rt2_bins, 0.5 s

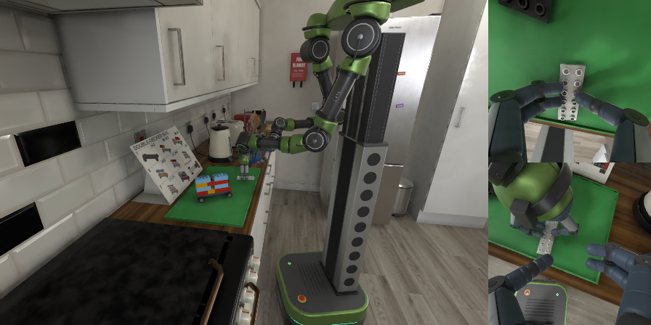R 393 -139 1005, 67 -3 -74, 16 -97 18, 43, tips 0 -31 130, 12 30 131, -12 29 131. L 458 -88 925, 0 0 -100, -8 -100 0, 16, tips 0 16 128, 12 -17 130, -12 -17 130. Base. Camera 558 1092 1460, -8 -93 -35, -100 9 0

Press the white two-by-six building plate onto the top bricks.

0 128 128 128 128 128 128 167 128 128 128 128 128 128 128 128 128 128 128 128 128 128 128 253 128 125 127 128 130 128 128 130 128 128 128 128
